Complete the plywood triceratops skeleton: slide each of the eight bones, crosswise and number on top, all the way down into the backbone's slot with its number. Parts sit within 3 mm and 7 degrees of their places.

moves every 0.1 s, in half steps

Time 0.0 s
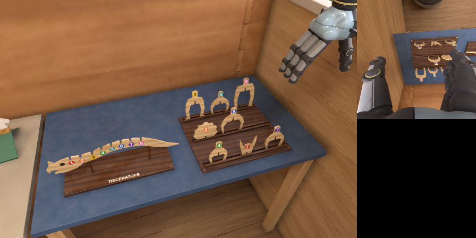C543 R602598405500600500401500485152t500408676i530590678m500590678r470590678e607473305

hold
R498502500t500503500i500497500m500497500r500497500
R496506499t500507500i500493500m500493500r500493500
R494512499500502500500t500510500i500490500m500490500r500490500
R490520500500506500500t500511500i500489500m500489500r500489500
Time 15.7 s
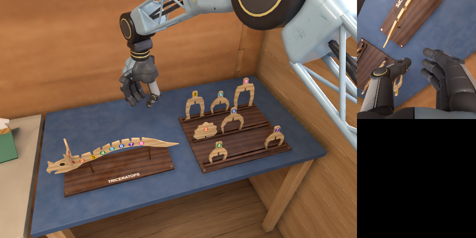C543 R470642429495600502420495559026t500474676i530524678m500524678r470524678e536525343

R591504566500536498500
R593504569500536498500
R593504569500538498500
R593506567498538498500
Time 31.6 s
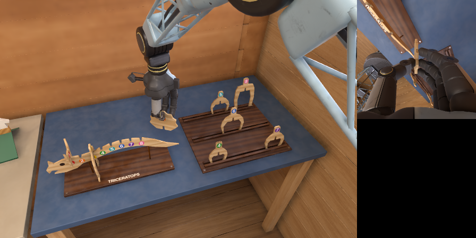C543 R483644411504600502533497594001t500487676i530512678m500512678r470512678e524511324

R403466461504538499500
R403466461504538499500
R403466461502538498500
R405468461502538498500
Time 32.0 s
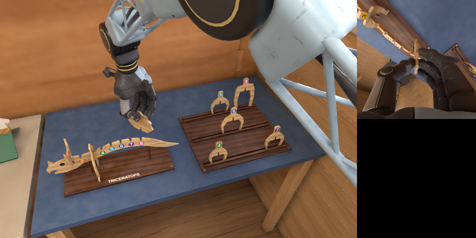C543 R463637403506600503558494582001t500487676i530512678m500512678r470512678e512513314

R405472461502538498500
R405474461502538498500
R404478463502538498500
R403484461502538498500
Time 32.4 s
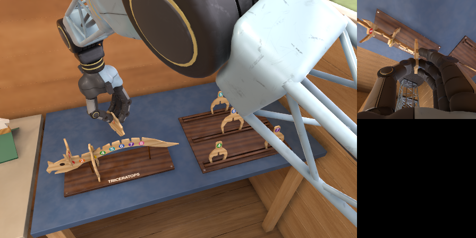C543 R444632395508600503578492563001t500487676i530512678m500512678r470512678e502519308

R403492461504538499500
R405502461504538499500
R408520464502536498500
R414538467502534498500
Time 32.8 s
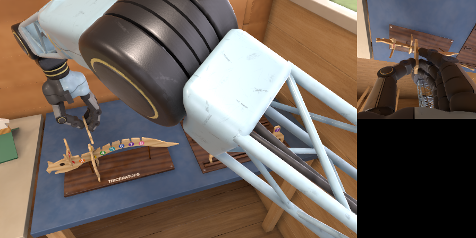C543 R424632388511599503591489539001t500487676i530512678m500512678r470512678e492531304

R437558476502524498500
R462566484502516500500
R485554494
R496536499
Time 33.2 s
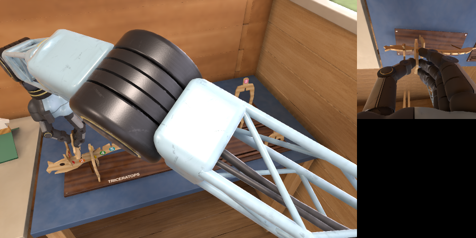C543 R414644384512599502596487527001t500487676i530512678m500512678r470512678e486545304

R500516500
hold
hold
R502498500
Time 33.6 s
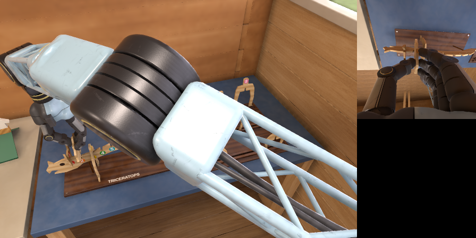C543 R414646384512599503596488527001t500487676i530512678m500512678r470512678e486546304

hold
hold
R500500500500500502500
R498504502499502504500
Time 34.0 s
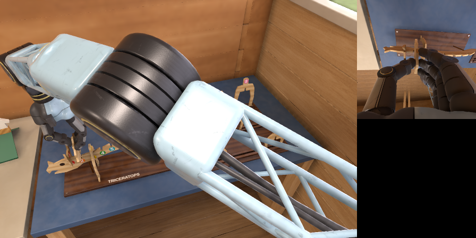C543 R414646384511599502596489527001t500487676i530512678m500512678r470512678e486545305

R497508504499502506500
R500510502
R500510500
R498510498
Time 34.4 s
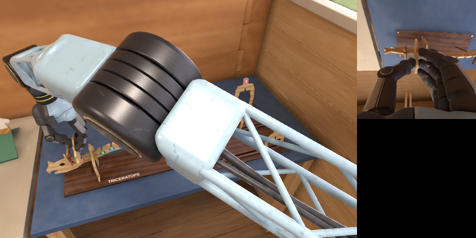C543 R414649384509600502596491526001t500487676i530512678m500512678r470512678e487545305

R500512500
R500512500
R500512500
R500510500
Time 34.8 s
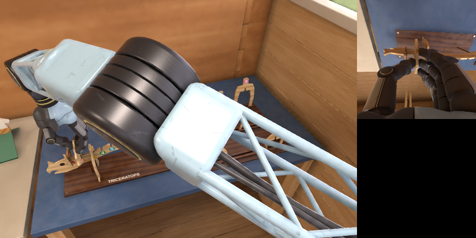C543 R414651384509600502596491526001t500487676i530512678m500512678r470512678e486547305

R502510500
R502510500
R500512500
R500512500
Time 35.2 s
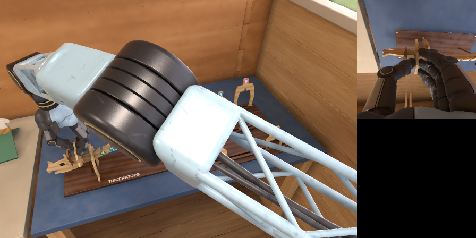C543 R414653384509600502596491526001t500487676i530512678m500512678r470512678e486548306

R500512500
R500510500
R500506500
Ri500495498r500493497
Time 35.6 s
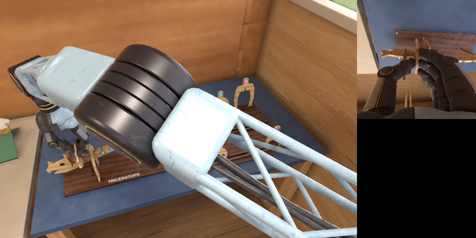C543 R414655384509600502596491526001t500487676i530512678m500512678r470512678e486549306

hold
hold
R500500500t500506498i500497499m500496499r500496499
R500502500t500501500i500499500m500499500r500499500
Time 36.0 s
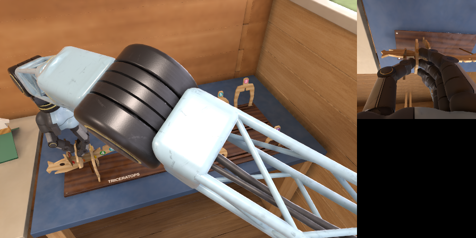C543 R414655384509600502596491526001t500487676i530512678m500512678r470512678e486549306

Rt500499500i500501500m500501500r500501500
Rr500501500
R502498500t500499500i500501500m500501500r500501500
R502492500i500501500m500501500r500502500e495500495
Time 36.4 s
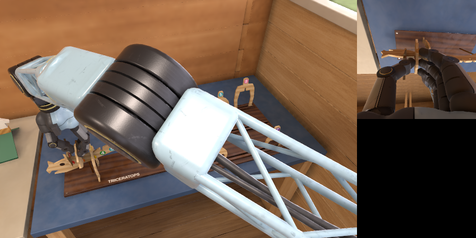C543 R414655384509600502596491526004t500486676i530513678m500513678r470513678e486549306

R500480500t500495500i500505500m500505500r500505500
R502468498t500490499i500508500m500508500r500508500
R512454502500498500500t500489500i500509500m500509500r500509500
R528450504498492500500t500492500
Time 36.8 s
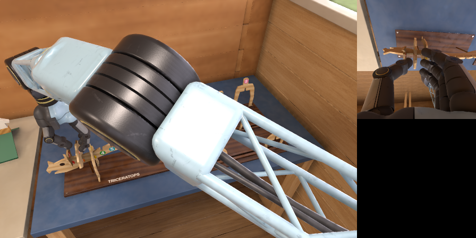C543 R415650384509600502596491527018t500478676i530520678m500520678r470520678e486545304

R555460508498480500500
R583478513498470500500
R601488515498464500500
R603492514498462500500
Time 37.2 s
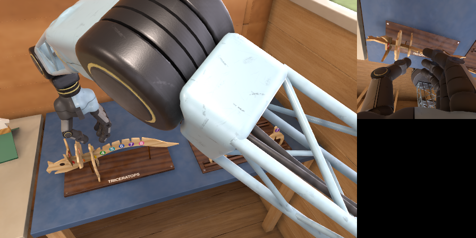C543 R432644387508600502588492548025t500474676i530523678m500523678r470523678e492530303

R603494514498462500500
R603494515500462500500
R605492516500462500500
R605492516498462500500
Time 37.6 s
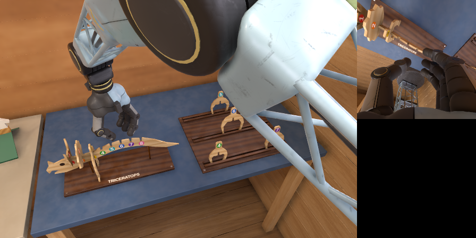C543 R453643390506600504571493570025t500474676i530523678m500523678r470524678e503515305

R603494515498462500500
R603496516498462500500
R603494514498462500500
R603492516498462500500
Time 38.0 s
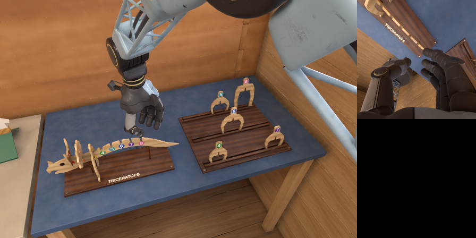C543 R471642392505600504553494585026t500474676i530523678m500523678r470524678e516504309

R603494516498462500500
R605496516498462500500
R603496514498462502500
R603496516498462502500
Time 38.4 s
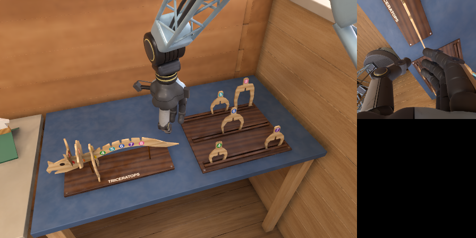C543 R495641396502600504524495597026t500474676i530523678m500523678r470524678e530496314

R605500514498462500500
R603506514498462500500
R603512512498462500500
R605520512498462500500
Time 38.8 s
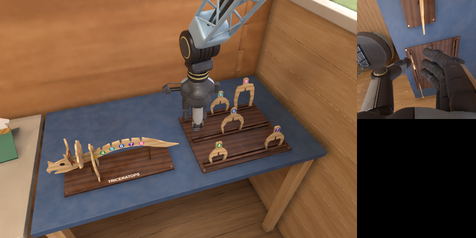C543 R516643398501600504497496600026t500474676i530523678m500523678r470524678e544492319

R602534509498464500500
R594546506498466502500
R575560501498474502500
R551566496498484500500
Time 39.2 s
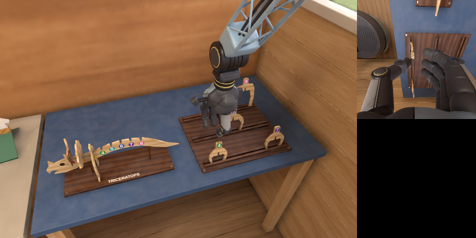C543 R532651399499600502477497597026t500474676i530523678m500523678r470524678e557493327

R523554495500492498500
R509536495
R503516496
hold
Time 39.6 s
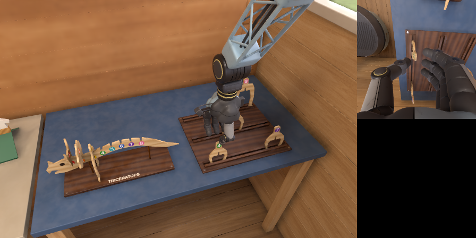C543 R536659398500600502473498596026t500474676i530523678m500523678r470524678e557497331

hold
hold
R502510500502500502500t500504500i500496500m500496500r500496500
R502522498504500503500t500506500i500495500m500494500r500495500
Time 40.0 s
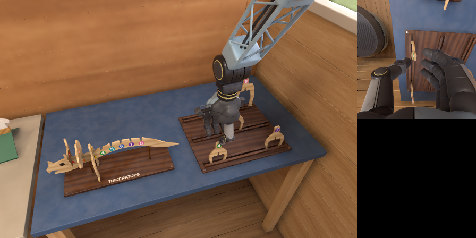C543 R536661398499600503473497596023t500476676i530522678m500522678r470522678e557497331

R503534496504500503500i500495500r500495500
R501538494504500503500t500506500i500495500m500494500r500495500
R501534492t500506500i500495500m500494500r500495500
R503522494t500506500i500495500m500494500r500495500
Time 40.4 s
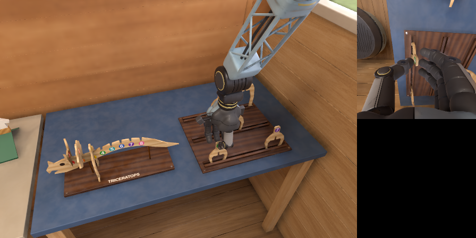C543 R536667397498600505473495596011t500481676i530517678m500516678r470517678e557500335

R501510494t500506500i500494500m500494500r500495500
R501502494t500506500i500494500m500494500r500495500
R501498494t500501500i500494500m500499500r500495500
Ri500495500m500499499r500495500
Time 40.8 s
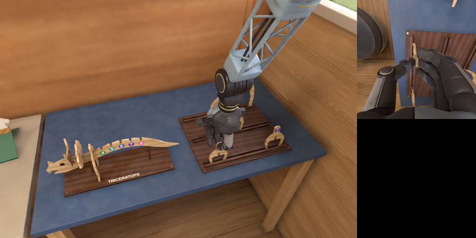C543 R536668396498600505473494596003t500486677i530510678m500512679r470511678e557501335

R500500498t500504498i500499499m500496498r500499499
Rt500509497i500498499m500493498r500498499
Rt500513495i500497498m500491497r500497498
Rt500513495i500496498r500496498
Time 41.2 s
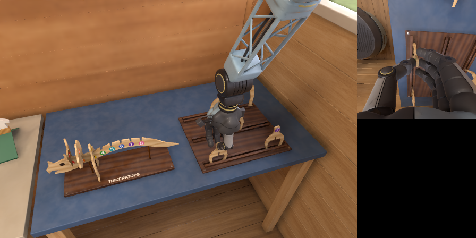C543 R536668396498600505473494596001t500488676i530507677m500513679r470508677e557501335

Rm500489496
Rm500488496
R502496500
R502484500t500509496i500499500m500487495
R498466502
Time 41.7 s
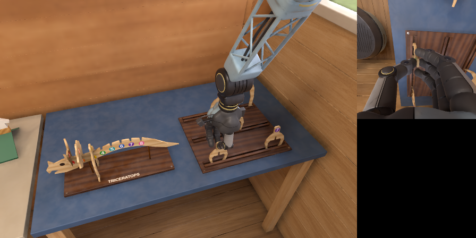C543 R536668396498600505473494596001t500490675i530504676m500514680r470505676e557500334

R488438502500496500500
R475416504500488500500
R453408501500480502500
R434416498502472502500
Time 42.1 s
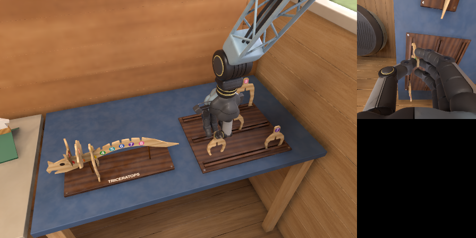C543 R531652397497600505466494594001t500490675i530504676m500514680r470505676e559492326

R420430496502466502500
R414444495502462502500
R413456497500462502500
R412462495500460502500
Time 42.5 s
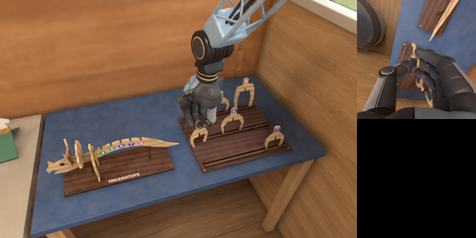C543 R514640396494600505443492582001t500490675i530504676m500514680r470505676e558488321

R410468493501460504500
R412472493501462504500
R414476493501462504500
R410478492502462502500e477512505
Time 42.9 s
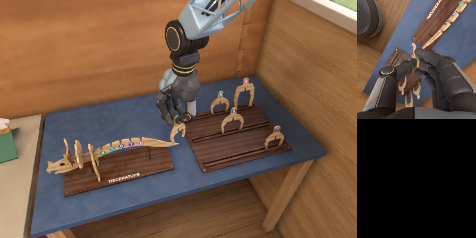C543 R496634394491599504423490563001t500490675i530504676m500514680r470505676e555489322

R410482493502462502500e475516506
R412484491501462504500e476518511
R412484493501462504500m500486494r500499500
R414484493501460504500
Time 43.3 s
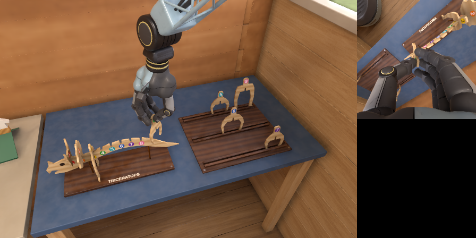C543 R480630393488599502410489543001t500490675i530504676m500514680r470505676e550493323

R412486491501460504500
R412486493501462504500
R412488493502462502500
R410488491502462502500
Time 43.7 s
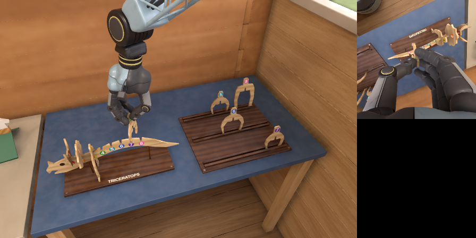C543 R462627391486599499402486517000t500490675i530504676m500513679r470505676e544499327

R412496491501462504500
R414506493501462504500
R416528493501462504500
R420550494501466504500
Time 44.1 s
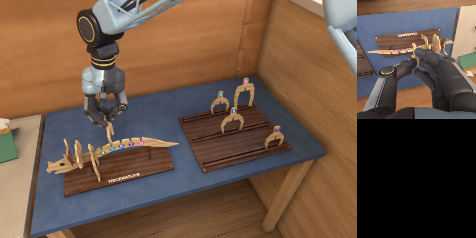C543 R444627390485599496402485489000t500490675i530504676m500513679r470505676e536509332

R444568496502476502500
R468574495502486502500
R488560498
R496538499502498502500
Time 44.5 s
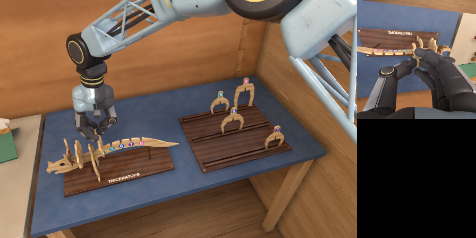C543 R433642389484599494405483474000t500490675i530504676m500513679r470505676e529521336

R502516500
hold
hold
hold
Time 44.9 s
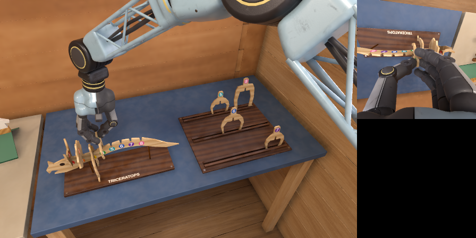C543 R433645389484599495405483473000t500490675i530504676m500513679r470505676e529521337

R500500500
R502502500499500504500t500508497m500485494
R502506500499502506500
R504508501
R502510500
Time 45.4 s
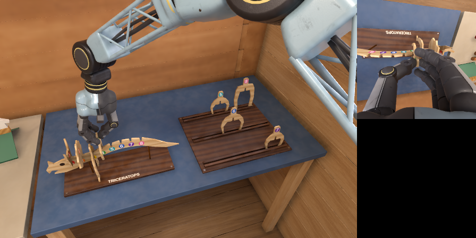C543 R433646389481598494405481474001t500489676i530504676m500513679r470505676e531521338

R500512500
R502512500
R502512500
R502512500
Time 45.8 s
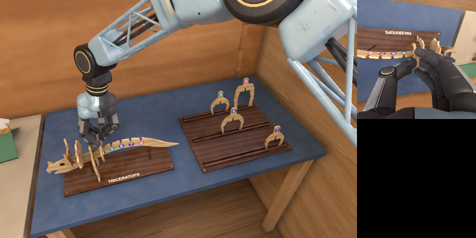C543 R433648389481598494405481474001t500489676i530504676m500513679r470505676e530522338

R500512500
R500512500
R500512500
R500512500
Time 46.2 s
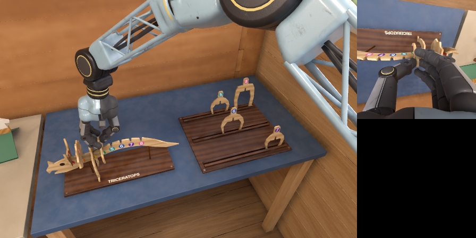C543 R433651389481598494405481474001t500489676i530504676m500513679r470505676e530524339

R500510500
R500510500
R500510500
hold
